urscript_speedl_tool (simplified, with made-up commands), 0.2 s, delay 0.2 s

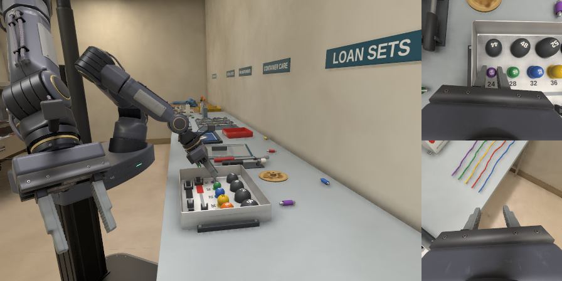R -174 195 293, 44 79 -44, -71 0 -70, 51. L 5 327 841, 55 84 2, 4 0 -100, 22. Base. Camera 366, -1 24 97, 100 3 0

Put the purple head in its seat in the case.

right: speedl(in_tool([0.000, 0.000, 0.000, 0.00, 0.00, 0.00]), a=5)
right: rq_move(137)
left: speedl(in_tool([-0.021, 0.000, 0.030, 0.00, 0.00, 0.00]), a=5)
left: rq_move(254)
set_base([0.000, 0.000, 0.00])
